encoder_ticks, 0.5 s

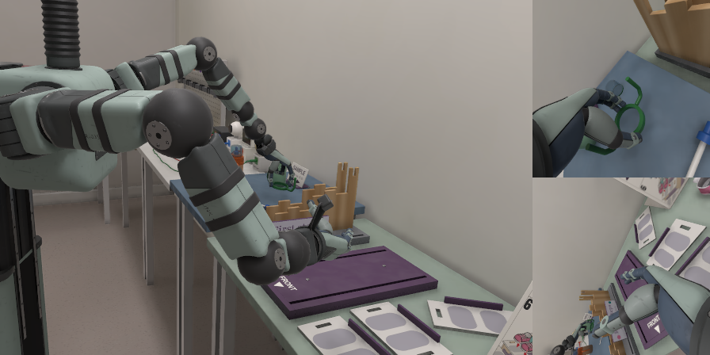R joints 105 30 7 81 -65 -5 61, 587 -130 190, 7 97 22, 77 9 -63, 81, tips 13 -11 103, 20 89 104, 5 90 105, -9 34 56. L joints 123 37 -17 81 -8 -3 -14, 538 515 63, -3 -6 -100, -92 -39 5, 51, tips 13 -9 105, 20 -72 106, 5 -72 105, -8 -34 53. Torso joints 753. Base. Camera 422 -979 516, 5 96 -28, 100 -3 5
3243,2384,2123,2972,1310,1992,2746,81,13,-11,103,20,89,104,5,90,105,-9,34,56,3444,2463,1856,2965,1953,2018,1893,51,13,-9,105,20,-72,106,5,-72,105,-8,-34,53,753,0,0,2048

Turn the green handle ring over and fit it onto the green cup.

3282,2360,2139,2981,1317,1978,2763,81,13,-10,103,20,89,104,5,90,105,-9,34,55,3636,2392,1856,3097,2009,1870,1990,35,14,-25,103,19,-63,106,5,-62,104,-8,-34,50,753,0,0,2048
